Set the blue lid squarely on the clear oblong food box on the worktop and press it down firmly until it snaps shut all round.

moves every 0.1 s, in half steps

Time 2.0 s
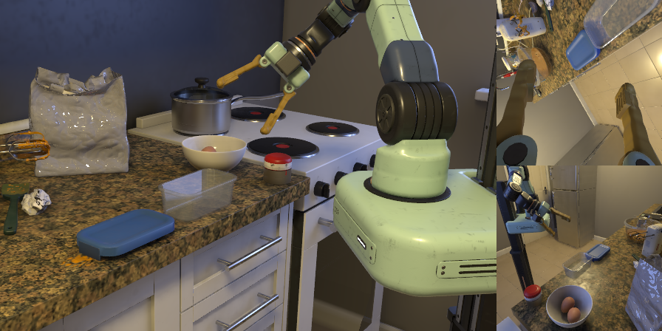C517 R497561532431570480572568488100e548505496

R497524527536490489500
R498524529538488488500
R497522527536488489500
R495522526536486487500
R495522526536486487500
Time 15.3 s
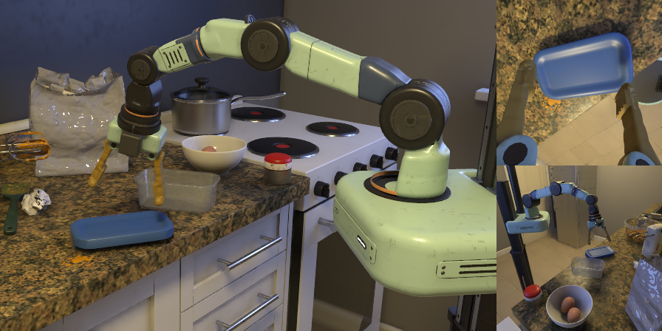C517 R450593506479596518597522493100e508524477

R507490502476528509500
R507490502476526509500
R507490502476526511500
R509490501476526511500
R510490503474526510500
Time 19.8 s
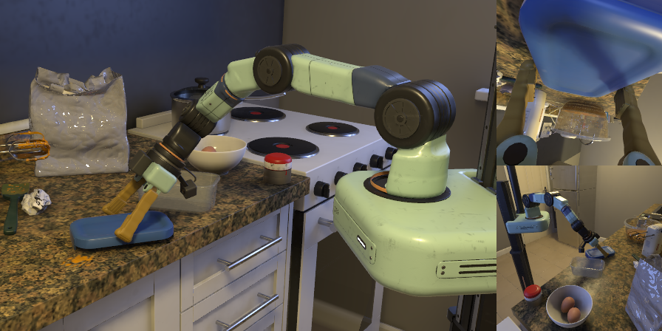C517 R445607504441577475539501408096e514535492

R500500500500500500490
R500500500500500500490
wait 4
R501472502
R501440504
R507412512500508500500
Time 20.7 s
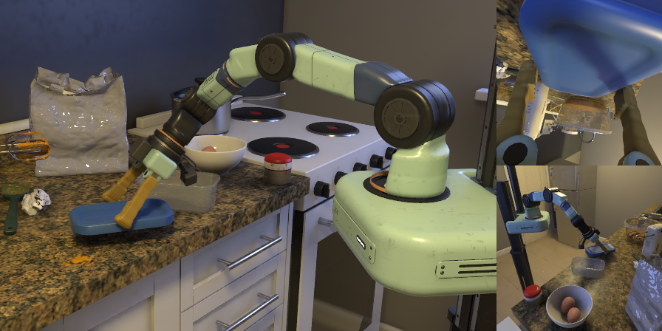C517 R445599505441577476538501408096e514531491

R514402525498518501500
R524414547498526505500
R533434567497532510500
R543458586497536514500
R547476598497538514500
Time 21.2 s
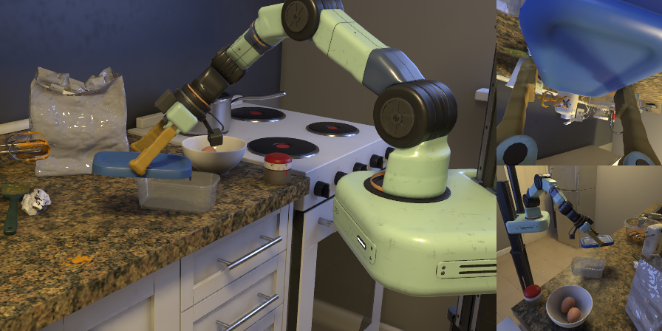C517 R453581521430571491513500401096e523515492

R551492603499536515500
R551502603501534515500
R548510593502530512500
R540516579502526510500
R527522556503520507500
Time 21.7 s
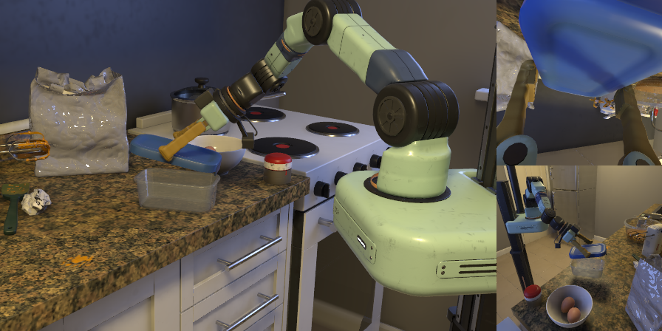C517 R465583544423562511487500401096e532518500

R515522535502512506500
R508516516
hold
hold
hold
R499516498500502500500
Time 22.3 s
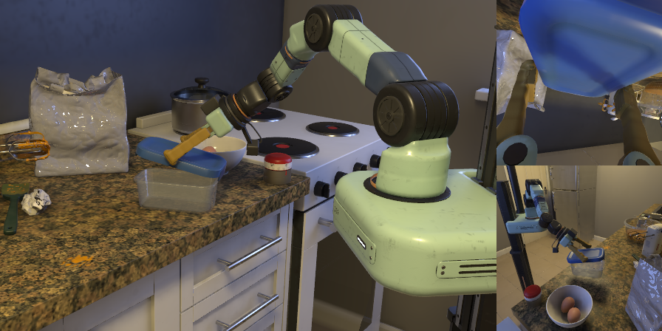C517 R467585547422561514483501401096e532520502

R497528499
R498526501
R496516501501500497500
R494506502
R490504502
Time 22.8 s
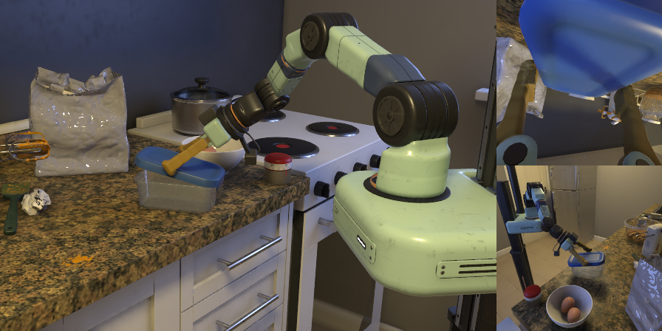C517 R466590547423562515482501402096e531524503

R491510499497500493500
R491516499497500486500
R494520502497500480500
R494522502496500478500
R496522501497500480500
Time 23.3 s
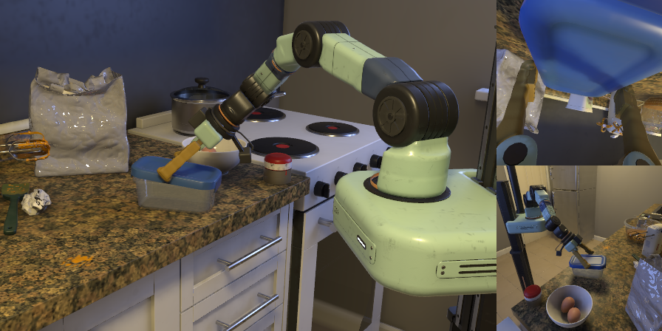C517 R464595547431572512483501401096e528527502

R498518501499502485500
R500510500499502492500
hold
hold
hold
R500508500
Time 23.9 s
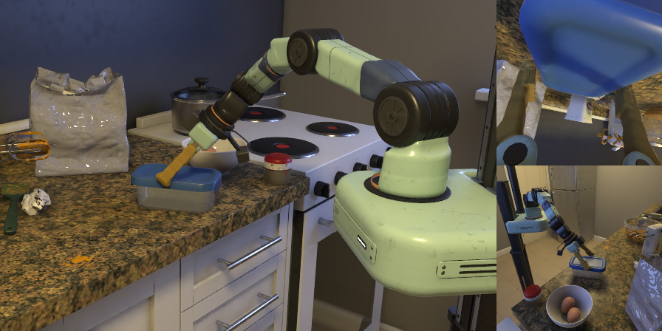C517 R463597547437577512482501402096e526530502

R500512500
R498518501
R498520501
hold
R498518501
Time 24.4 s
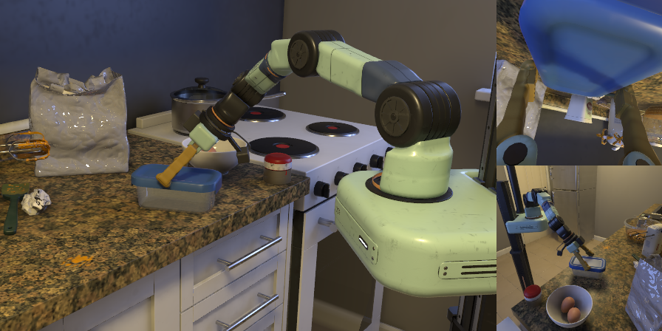C517 R464597547437576512482501402096e526530502

R498512501
R498502501
R498496501
R498490501
R500488500
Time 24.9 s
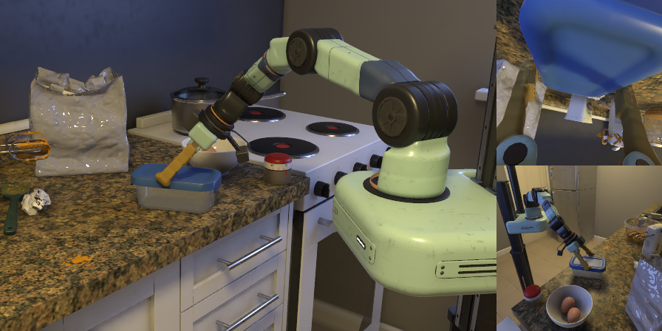C517 R463596547437577512482501402096e526529502

hold
hold
hold
hold
R500506500
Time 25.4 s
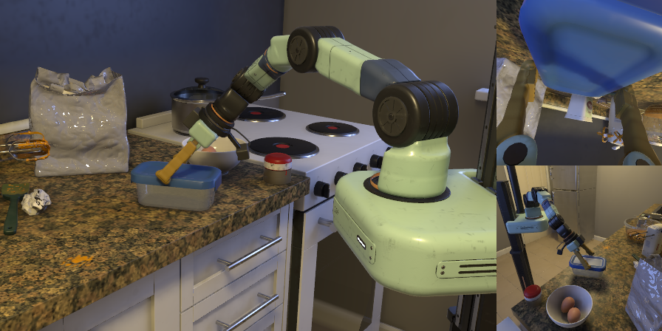C517 R463596547437576512482501402096e527529502

R500512500500500500510
hold
R502500499
R506490498
R510476498
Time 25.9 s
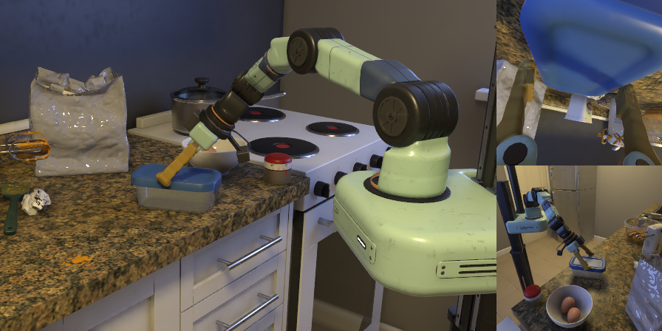C517 R464596547437576512482501402100e527529502

R518456497
R524440495
R528428494
R530424493
R528432494
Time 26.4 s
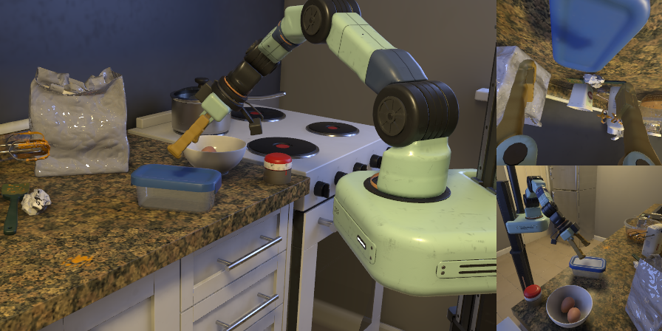C517 R470580546437576513482501402100e532516499

R521446494
R512470498
hold
R500500500
hold
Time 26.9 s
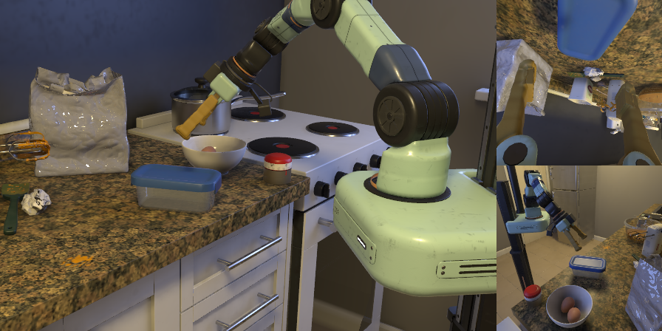C517 R473573546437576512482501402100e534511497

hold
hold
hold
hold
hold
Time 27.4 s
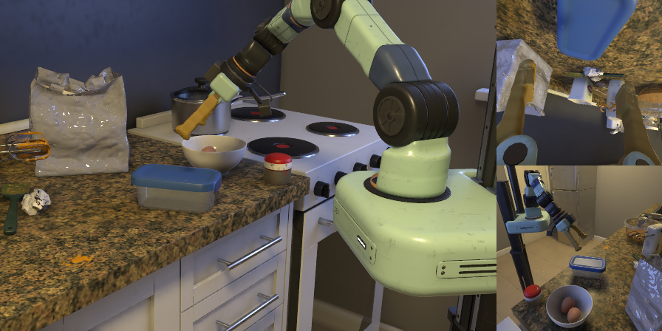C517 R473573545437576512482501402100e534511497

hold
hold
hold
hold
hold
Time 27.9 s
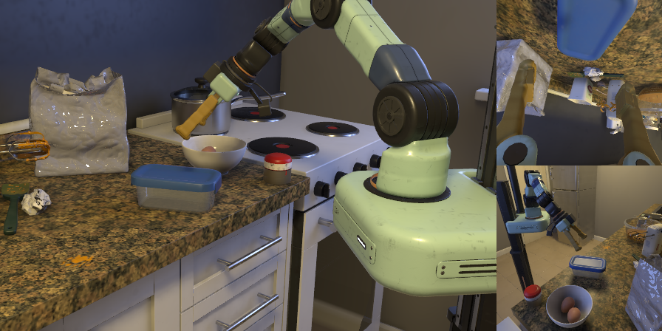C517 R473573546437576512482501402100e534511497

done
